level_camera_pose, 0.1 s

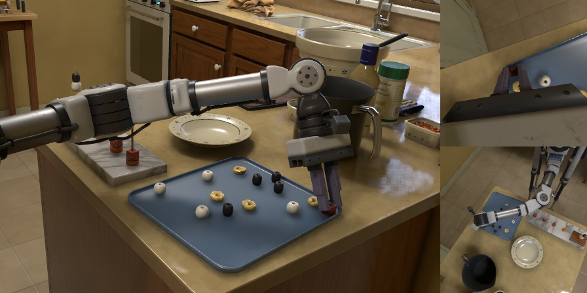R 225 438 764, 25 88 -40, -85 0 -53, 18. Camera 466, 3 41 91, 100 -7 0
R556610441525588460415500447018

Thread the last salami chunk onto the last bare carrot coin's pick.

R556607441525588460415500447014
